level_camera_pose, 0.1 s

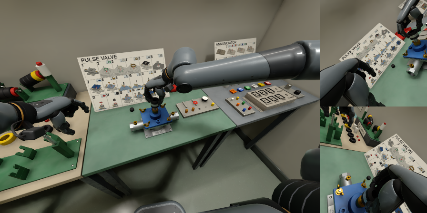R -24 347 385, 0 100 0, -85 0 52, 32, tips 16 24 123, 26 72 125, 6 73 124, -14 43 56. L -290 315 249, 3 98 19, -10 20 -98, 46, tips 17 -4 124, 27 -89 125, 6 -44 75, -13 -40 66. Base. Head -8 45. Camera 535, 0 71 71, 100 0 0
R494587346500600500415500552032t500500500i500500500m500500500r500500500 L428579312503598519490520402046t500500500i500500500m500500500r500500500 B500500500 E500500

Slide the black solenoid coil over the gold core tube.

R494588346500600500415499552017t502513497i499493499m500493498 L427579312503598519490520402046
